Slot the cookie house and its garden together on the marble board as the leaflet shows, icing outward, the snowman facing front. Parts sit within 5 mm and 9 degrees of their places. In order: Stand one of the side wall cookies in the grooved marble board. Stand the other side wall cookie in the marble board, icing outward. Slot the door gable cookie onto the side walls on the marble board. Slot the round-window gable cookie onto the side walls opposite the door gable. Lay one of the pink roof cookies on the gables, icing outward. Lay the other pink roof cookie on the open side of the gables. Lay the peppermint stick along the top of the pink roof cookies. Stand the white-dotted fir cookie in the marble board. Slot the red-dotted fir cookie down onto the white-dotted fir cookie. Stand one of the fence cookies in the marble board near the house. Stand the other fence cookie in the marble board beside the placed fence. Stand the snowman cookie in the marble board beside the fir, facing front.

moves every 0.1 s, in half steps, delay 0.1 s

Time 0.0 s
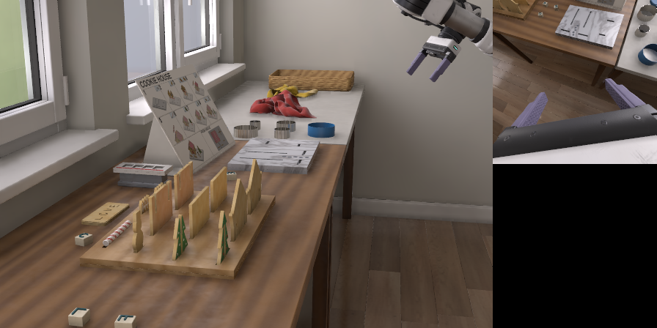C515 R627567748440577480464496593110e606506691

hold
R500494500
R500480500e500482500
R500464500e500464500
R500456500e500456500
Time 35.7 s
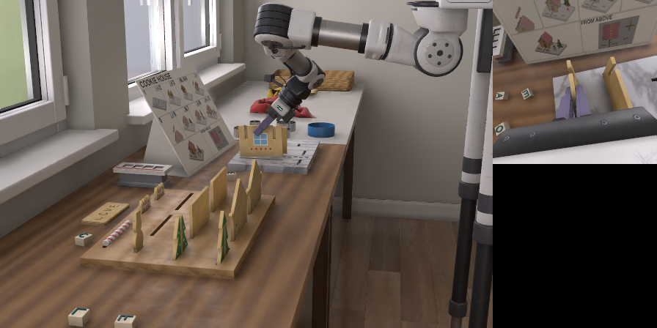C515 R504605720435575514519499598007e515523635

R499506502
R499506502501500503500
R500504500501500506500
R501504498501500506500
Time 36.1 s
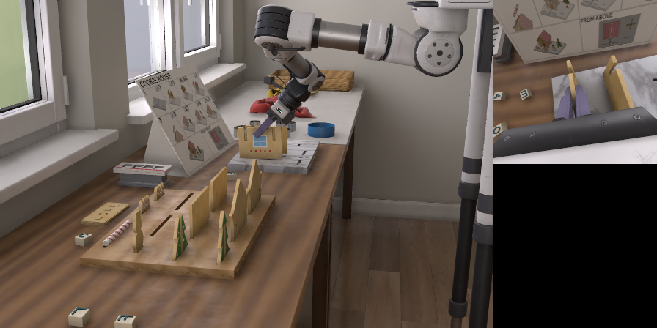C515 R503607720434574514519499598007e515524636

R501502498503500507500
R500502500
hold
R500500500
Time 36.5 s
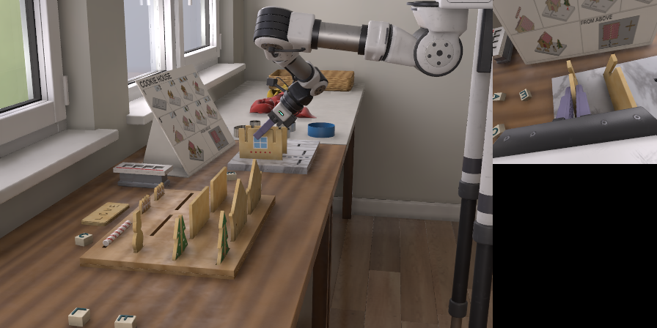C515 R503607720432571515520498598007e515524637

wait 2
R500502500
R500504500
R500506500
R502508501
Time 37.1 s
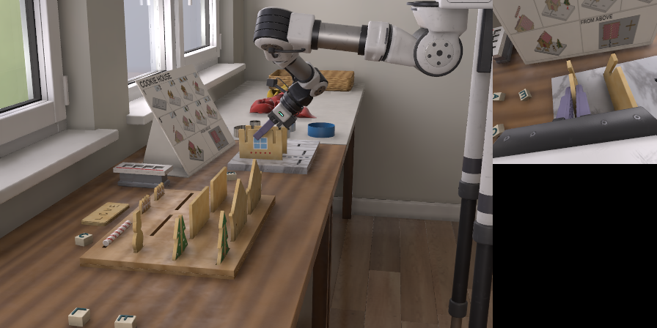C515 R503608720432571515519498598007e515525637

R502508501
R503508499
hold
R500500500
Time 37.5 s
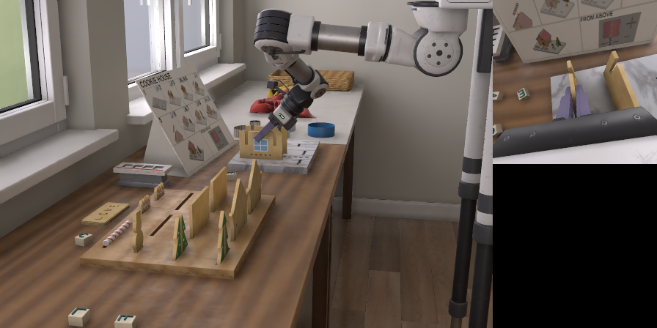C515 R504609720431571515520498598007e515526637

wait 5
R500500500500500500503
hold
hold
hold
hold
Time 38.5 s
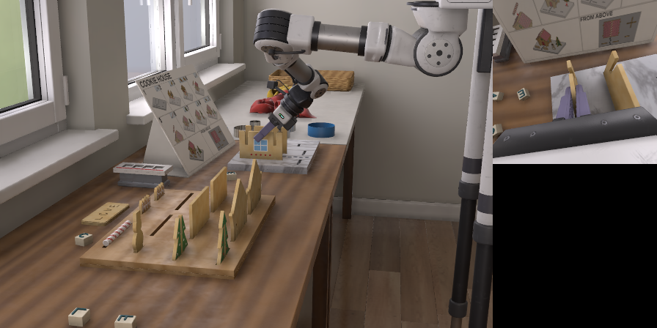C515 R504609720432572515520499598010e515526637

hold
hold
R500500500500500500506
hold
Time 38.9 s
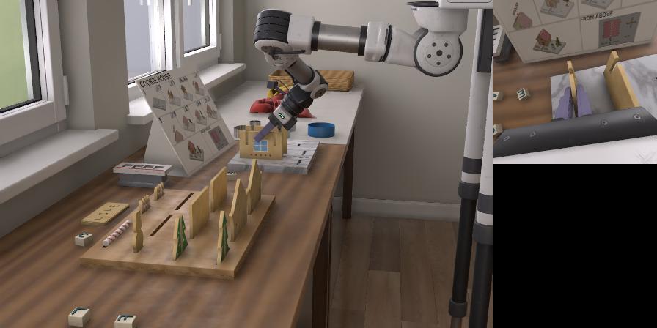C515 R504609720432571515520499598015e515526637

hold
hold
R502496501
R503490499
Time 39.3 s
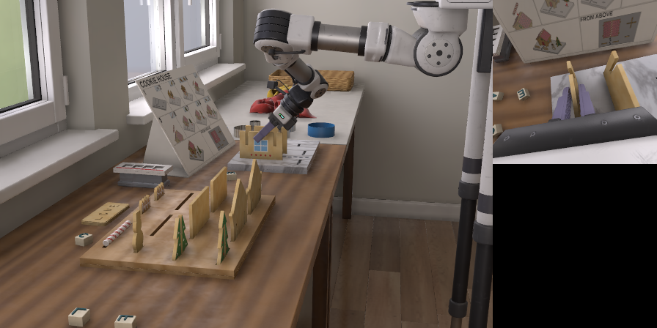C515 R504609720432571515520499598016e515526637

R508478498
R513466494
R516456489500498500500
R517452480500494500500
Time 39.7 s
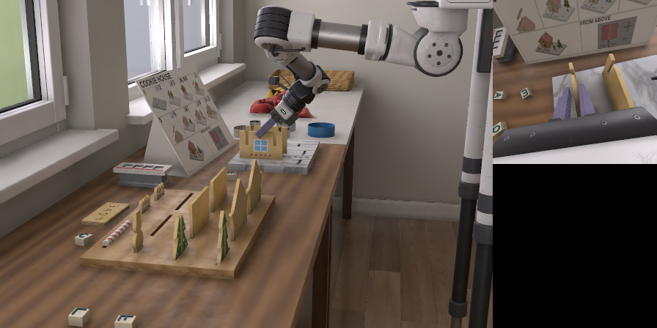C515 R506604719432571515519498598016e515522635

R514458464498486499500
R506466447498478499500
R498478432499470497500e503480473
R493486422499466497500e501486465
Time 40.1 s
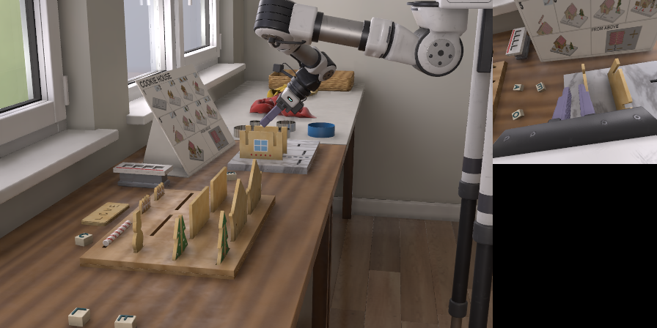C515 R508595711431572506508499600016e515517630

R492490416499464497500e500494460
R493494415499462497500
R493492415499462497500
R493492415500462496500
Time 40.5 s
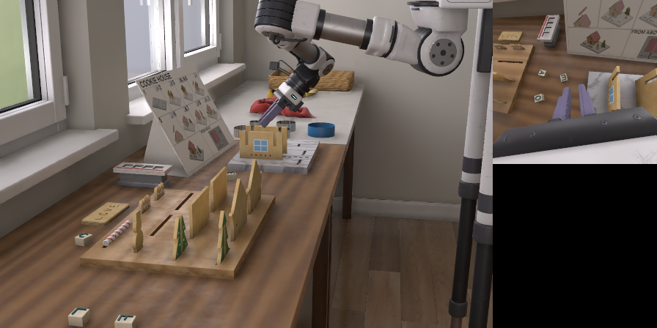C515 R507593693433574488481499598016e515516621

R493492415500462496500
R494492416499462497500
R495490419499462497500
R493492417502462497500
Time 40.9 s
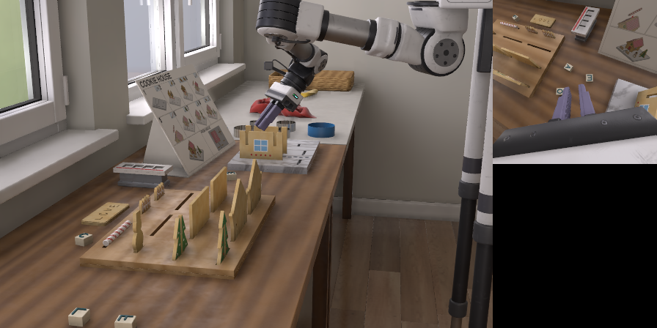C515 R506591675441575470454499589016e517516609

R494492416502464497500
R496492417501464498500e521470449
R496490417501462498500e526454455
R495490419502462497500e528466449
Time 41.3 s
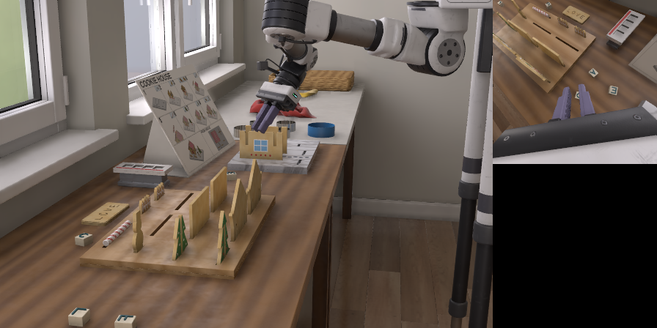C515 R504589657453577457432499573016e521511597

R497492420502464497500
R497492420502464497500
R497490420501462498500
R497490420501462498500
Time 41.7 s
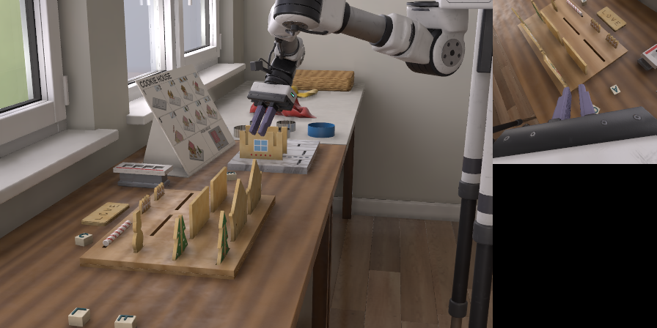C515 R504588640468579448414500552016e527509585

R497494420501464498500
R497498422503466499500
R497508434503472499500
R497518446503478499500
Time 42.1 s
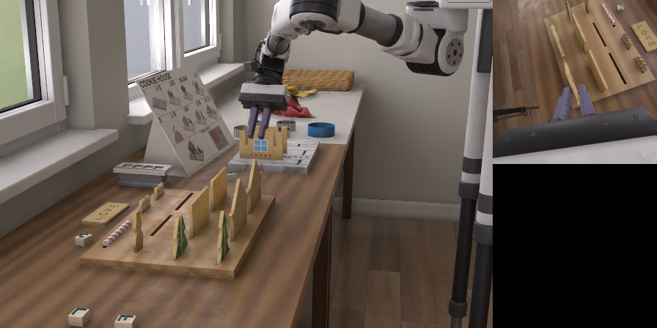C515 R503587623483580443404500528016e535508574

R498526463501486498500
R498526477
R498518489500498500500
hold
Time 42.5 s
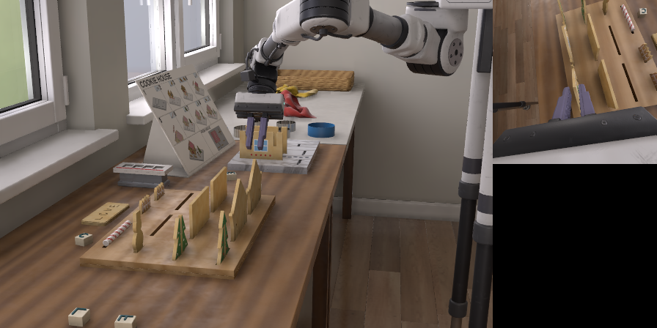C515 R503592616489581442402500519016e536511570

R500502500
hold
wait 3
R500504500
R499510497
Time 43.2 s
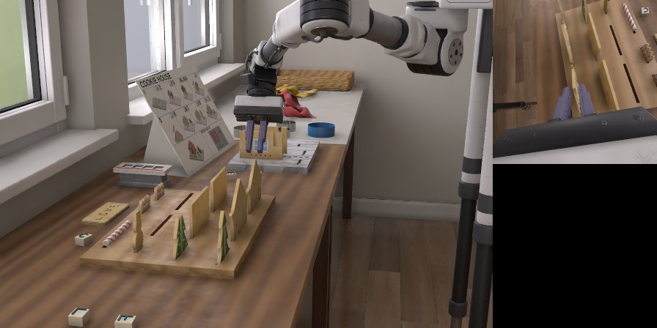C515 R503592615489581442402500519016e536511570

R502520494
R501530491
R500536488
R499538487502500501500
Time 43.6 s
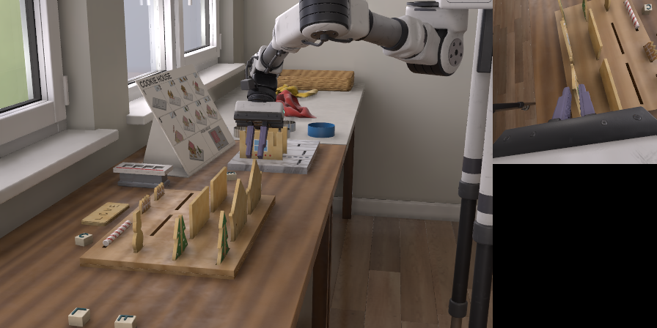C515 R503597614489581442402500519016e536514570

R498536489
R498528492
R499518494
R499510497
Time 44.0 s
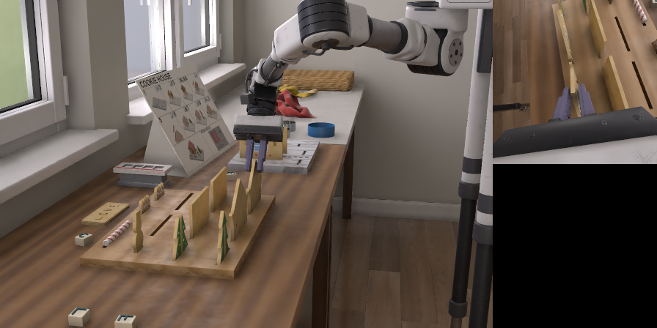C515 R503604612489581443402500519016e535517569

hold
R500502500
R500500500500500500492
hold
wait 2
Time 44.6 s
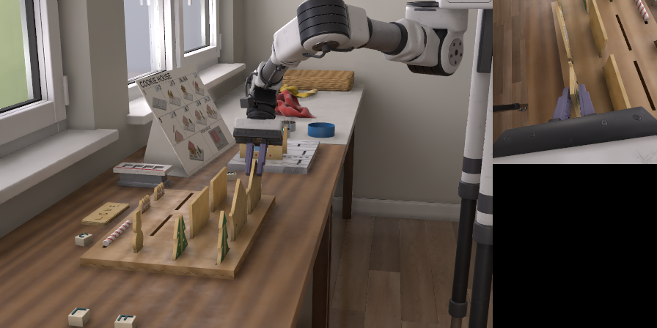C515 R502605612489581443402500519016e535518569

hold
hold
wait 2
R500498500
R500492500
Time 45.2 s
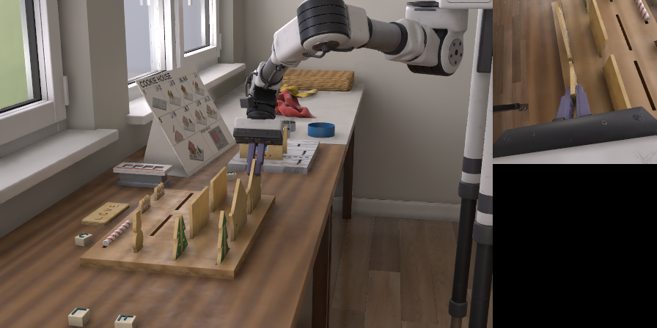C515 R502605612489581443402500519007e535518569

R500482500
R500472500
R498458503500502500500
R496446507500504500500
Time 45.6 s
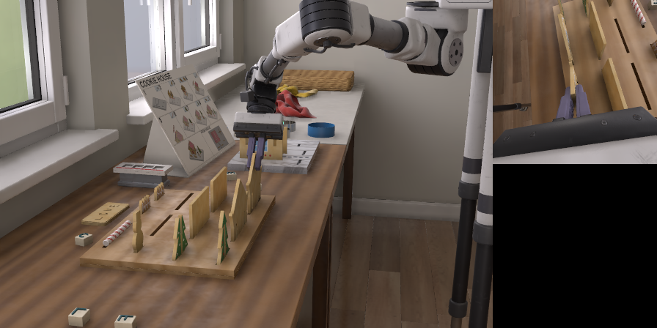C515 R502599612488581443402500520007e537514568

R488440516500512500500
R481440526500518500500
R474444540498526499500
R469452549498532499500
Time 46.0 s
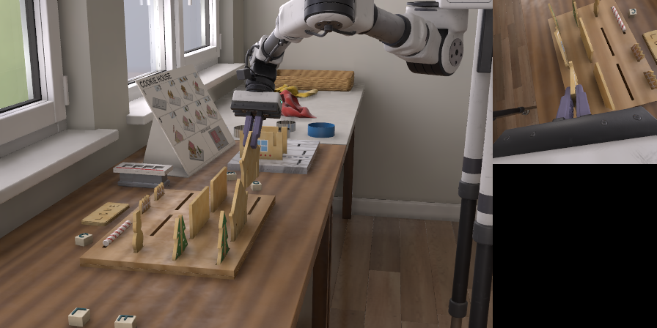C515 R499586617481581445405500532007e538506571

R466462554500536500500
R465468556500538500500
R466478557500538500500
R466488557500538500500
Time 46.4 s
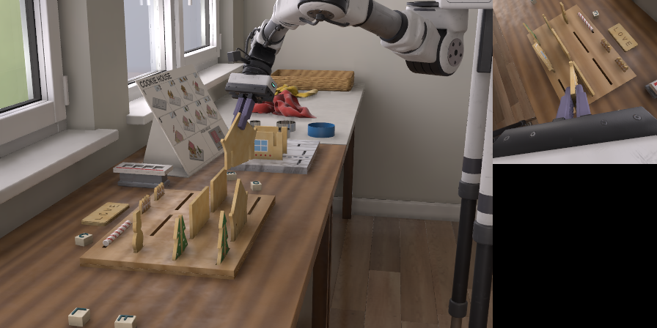C515 R491580629467581452418500557007e535503576

R469494556500538500500
R471496557502538501500e483524508
R472496558502538501500e482540503
R473496557500538500500e484530506
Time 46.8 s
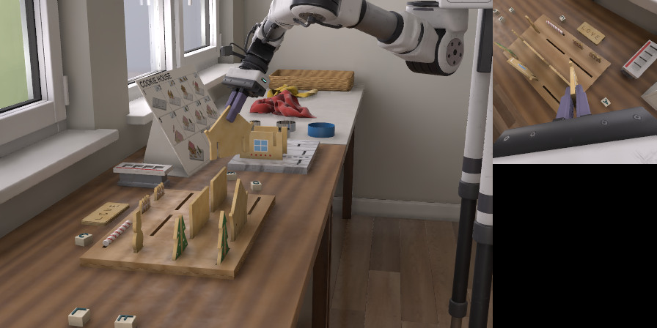C515 R485578641455581463437500577007e532507578

R476496556500538500500
R479494555500538500500
R482496555502538501500
R483496556502538501500
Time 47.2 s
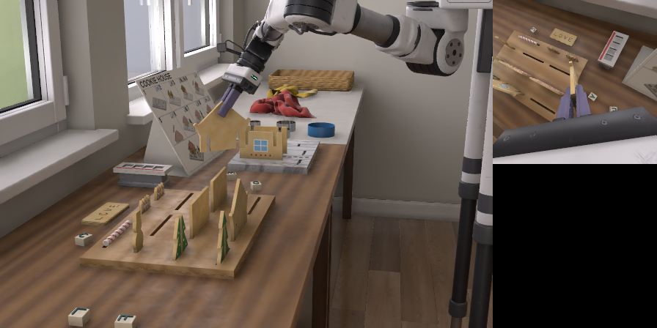C515 R480577653446581477461500592007e530509581

R486496555500538500500
R489496555500538500500
R492496554500538500500
R494494553500538500500
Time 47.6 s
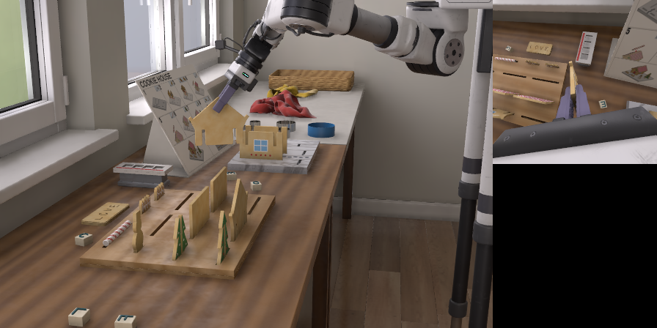C515 R477577665442581493488500599007e528510583

R499494554502538501500
R503496552502538501500
R505496551500538500500
R505496551500538500500
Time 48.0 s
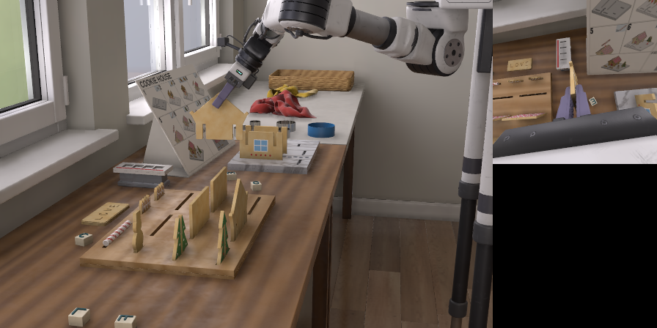C515 R478576676442581510516500599007e527511584

R510496551500538500500
R514496549500538500500
R517494548500538500500
R519494548503538499500e498502503
